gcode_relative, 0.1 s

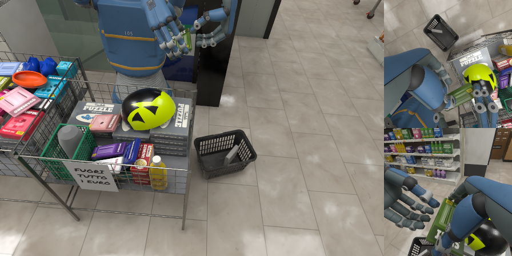R 621 397 1112, -11 57 -81, 99 14 -3, 154, tips 28 -16 197, 37 167 199, 7 166 199, -22 165 194. L 620 468 1133, 10 -85 -52, 12 -51 85, 40, tips 27 -42 198, 37 -106 200, 7 -109 199, -22 -110 193. Camera 1582 468 1644, -64 1 -77, -6 100 6

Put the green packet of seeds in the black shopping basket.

T1 G91 G1 X0.0 Y0.0 Z0.0 A0.0 B0.0 C0.0 S141.7
T2 G91 G1 X1.5 Y-10.2 Z-6.6 A0.0 B0.0 C0.0 S31.3
T2 M100 (thumb) 0.0 -0.9 0.0
T2 M100 (index) 0.0 1.8 0.0
T2 M100 (middle) 0.0 0.9 0.0
